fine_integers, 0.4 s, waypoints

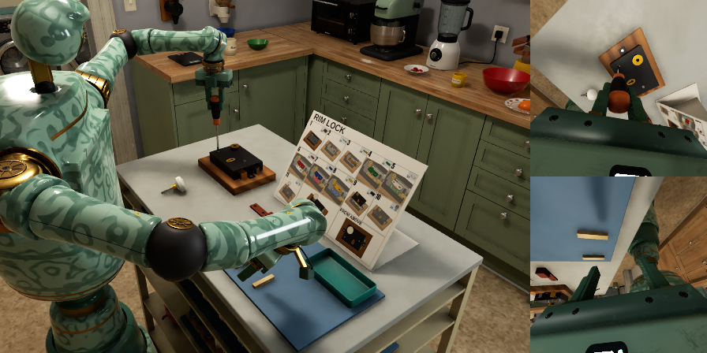R 460 -140 99, -47 34 -82, -58 -82 -1, 70. L 377 477 238, 0 -1 -100, 97 -26 0, 28. Base. Camera 421 -904 797, 7 85 -52, 100 -8 0
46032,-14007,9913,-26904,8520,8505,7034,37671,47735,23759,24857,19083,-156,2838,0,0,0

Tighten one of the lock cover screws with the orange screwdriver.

46022,-14038,9933,-26903,8519,8506,7034,37612,47746,23316,24461,19680,-62,0,-1,2,2
